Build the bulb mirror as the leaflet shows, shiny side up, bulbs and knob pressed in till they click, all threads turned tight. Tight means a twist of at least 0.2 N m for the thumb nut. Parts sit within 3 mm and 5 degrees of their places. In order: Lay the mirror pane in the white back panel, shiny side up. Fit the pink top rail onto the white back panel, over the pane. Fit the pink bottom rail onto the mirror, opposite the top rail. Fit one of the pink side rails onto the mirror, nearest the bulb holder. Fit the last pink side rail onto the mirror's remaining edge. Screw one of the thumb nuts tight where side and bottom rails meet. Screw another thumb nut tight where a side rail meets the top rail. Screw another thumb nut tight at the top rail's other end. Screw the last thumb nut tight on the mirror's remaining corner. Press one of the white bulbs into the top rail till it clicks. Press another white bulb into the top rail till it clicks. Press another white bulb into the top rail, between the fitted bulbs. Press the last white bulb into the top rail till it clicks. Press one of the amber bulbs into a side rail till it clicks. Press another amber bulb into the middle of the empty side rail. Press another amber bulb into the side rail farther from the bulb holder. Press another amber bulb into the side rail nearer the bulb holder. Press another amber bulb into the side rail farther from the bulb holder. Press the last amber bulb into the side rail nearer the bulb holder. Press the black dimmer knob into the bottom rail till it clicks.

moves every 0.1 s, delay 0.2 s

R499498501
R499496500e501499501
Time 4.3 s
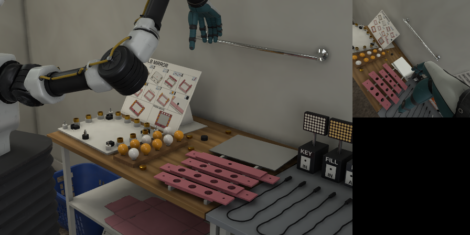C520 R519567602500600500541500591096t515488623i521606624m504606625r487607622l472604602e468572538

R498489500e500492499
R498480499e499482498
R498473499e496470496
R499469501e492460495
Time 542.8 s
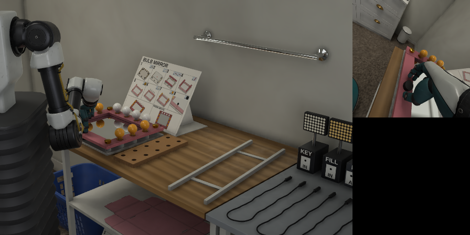C520 R405679721500600500453500588043t516517624i524576626m504575625r490541560l478541554e408649624

Rr500500502l500500502
hold
Rr500500502l500500501
hold
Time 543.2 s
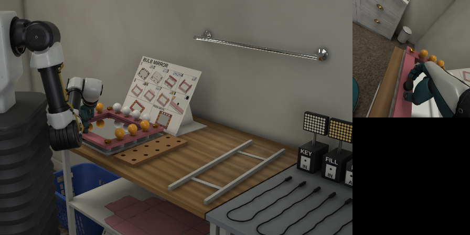C520 R405679720500600500453500588041t515519625i524575626m506575625r490541565l479539559e408649624

Rr500499501
R499496500t500492500i500508500m500508500
R499491500
R498480499
R495467497
R493459495
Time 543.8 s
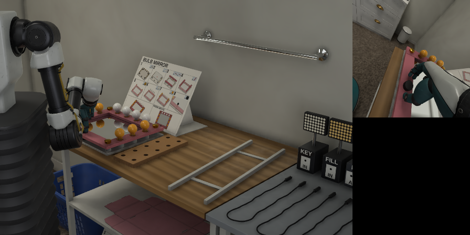C520 R405678720500600500453500588052t515514625i524581626m506580625r490540566l478539559e408649625

R491457494
R492465494
R494474496500500500500
R496486497
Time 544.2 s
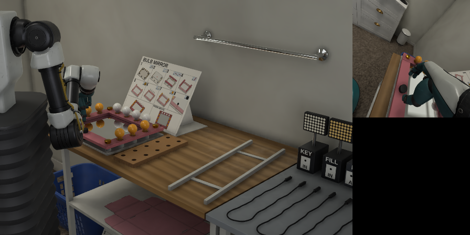C520 R403664719500600500453500588057t515511625i524583626m506583625r490540566l478539559e408649628

R498493499
hold
hold
hold
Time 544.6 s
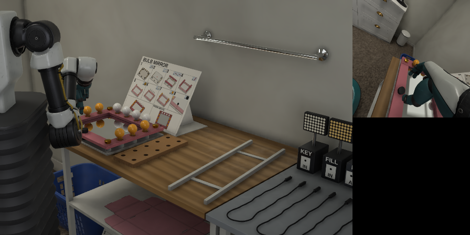C520 R401657717500600500453500588057t515511625i524583626m506583625r490540566l478539559e407649630

hold
hold
hold
hold
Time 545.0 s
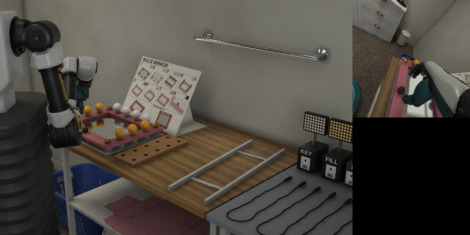C520 R401657717500600500453500588057t515511625i524583626m506583625r490540566l478539559e407649630

hold
hold
hold
hold
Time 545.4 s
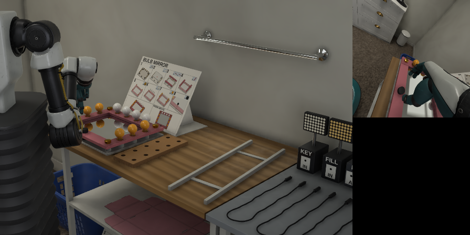C520 R401657717500600500453500588057t515511625i524583626m506583625r490540566l478539559e407649630

done
